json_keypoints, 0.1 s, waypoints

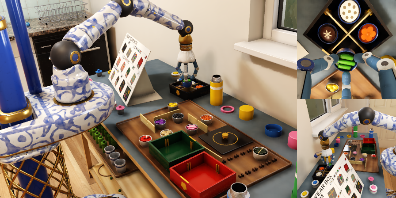R 645 79 106, 0 -1 -100, 34 -94 1, 36, tips 0 -26 146, 23 12 146, -24 13 146. Base. Camera -184 -1175 725, 39 81 -43, 88 -47 -8
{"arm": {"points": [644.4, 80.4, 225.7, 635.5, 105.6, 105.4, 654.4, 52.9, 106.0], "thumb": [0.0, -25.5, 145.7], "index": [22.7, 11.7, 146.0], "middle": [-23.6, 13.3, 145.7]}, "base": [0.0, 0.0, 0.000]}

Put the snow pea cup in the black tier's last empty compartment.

{"arm": {"points": [645.1, 80.3, 205.7, 637.9, 98.8, 85.5, 652.0, 59.7, 85.8], "thumb": [0.0, -19.9, 143.7], "index": [12.3, 7.1, 142.1], "middle": [-13.5, 8.2, 141.7]}, "base": [0.2, 0.5, 0.000]}
